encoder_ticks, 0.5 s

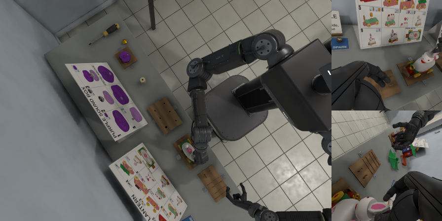R joints 40 21 -54 102 46 -65 -35, 503 25 925, 39 -3 -92, 7 100 0, 13, tips 12 21 105, 13 58 105, 5 36 61, -8 34 54, -18 33 50. L joints 37 72 -59 102 111 -45 24, 436 245 926, -38 -70 -60, -90 14 41, 52, tips 12 -7 105, 20 -71 106, 5 -72 105, -8 -33 55, -18 -33 50. Torso joints 783. Base. Camera 559 -168 2058, -5 -7 -100, -82 57 1
2500,2291,1432,3212,2566,1312,1648,13,12,21,105,13,58,105,5,36,61,-8,34,54,-18,33,50,2473,2870,1372,3205,3307,1531,2322,52,12,-7,105,20,-71,106,5,-72,105,-8,-33,55,-18,-33,50,783,0,0,2048

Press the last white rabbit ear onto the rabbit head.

2532,2291,1448,3245,2587,1261,1673,13,12,20,105,12,58,105,5,36,62,-8,33,55,-18,33,50,2473,2870,1372,3205,3307,1531,2322,52,12,-7,105,19,-72,105,5,-73,105,-8,-34,54,-18,-33,50,783,0,0,2048
